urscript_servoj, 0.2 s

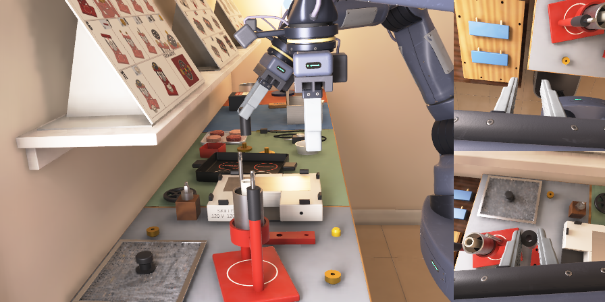R joints -30 31 16 75 -46 60 42, 551 45 294, 60 14 -79, 22 -97 0, 21. L joints -9 9 -12 69 -18 100 -5, 422 342 316, 0 0 -100, 2 -100 0, 32. Torso joints 479. Base. Camera 430 1012 500, 16 -95 -28, -99 -15 -7
servoj([-0.5292, 0.5333, 0.2841, 1.3148, -0.8075, 1.0481, 0.7340]) # right
rq_move(206) # right
servoj([-0.1534, 0.1651, -0.2031, 1.2012, -0.3227, 1.7518, -0.0860]) # left
rq_move(180) # left
set_torso([0.479])
set_base([0.000, 0.000, 0.0000])

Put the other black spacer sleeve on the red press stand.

servoj([-0.6027, 0.6464, 0.3108, 1.1651, -0.8311, 1.1168, 0.7386]) # right
rq_move(224) # right
servoj([-0.1530, 0.1653, -0.2032, 1.2007, -0.3218, 1.7524, -0.0866]) # left
set_base([0.000, 0.000, -0.0004])
